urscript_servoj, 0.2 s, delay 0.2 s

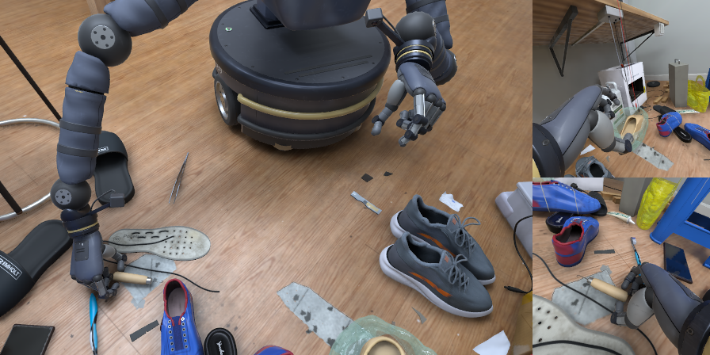R joints 29 68 -82 43 13 26 108, 430 -640 0, 17 34 -93, 90 -44 0, 15, tips 16 24 106, 18 65 107, 6 43 75, -10 40 66, -22 39 60. L joints 41 6 -51 112 4 -65 61, 538 -132 373, 35 -58 -73, -86 12 -50, 41, tips 15 -9 117, 15 -86 118, 6 -43 75, -10 -40 66, -22 -39 60. Torso joints 21. Camera 835 -517 765, -56 30 -77, 40 91 7
servoj([0.5075, 1.1843, -1.4312, 0.7503, 0.2345, 0.4589, 1.8931]) # right
rq_move(215) # right
set_thumb([0.016, 0.024, 0.106]) # right
set_index([0.018, 0.065, 0.107]) # right
set_middle([0.006, 0.043, 0.075]) # right
set_ring([-0.010, 0.040, 0.066]) # right
set_little([-0.022, 0.039, 0.060]) # right
servoj([0.7152, 0.1072, -0.8926, 1.9586, 0.0732, -1.1303, 1.0722]) # left
rq_move(146) # left
set_thumb([0.015, -0.009, 0.117]) # left
set_index([0.015, -0.086, 0.118]) # left
set_middle([0.006, -0.043, 0.075]) # left
set_ring([-0.010, -0.040, 0.066]) # left
set_little([-0.022, -0.039, 0.060]) # left
set_torso([0.021])

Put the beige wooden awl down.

rq_move(239) # right
set_thumb([0.017, 0.031, 0.106]) # right
set_index([0.019, 0.059, 0.108]) # right
set_little([-0.021, 0.039, 0.060]) # right
set_thumb([0.015, -0.008, 0.117]) # left
set_little([-0.021, -0.038, 0.060]) # left
